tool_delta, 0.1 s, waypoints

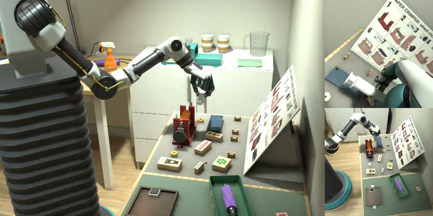R 136 559 1341, 1 100 0, 97 -1 -24, 15, tips 15 32 124, 24 62 125, 6 62 125, -10 43 56, -22 42 51. Base. Camera 728, -2 42 91, 100 4 0

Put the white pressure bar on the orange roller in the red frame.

R449448508501499497486t502513497i499495498m500493497r500500500l501499500 B500500500
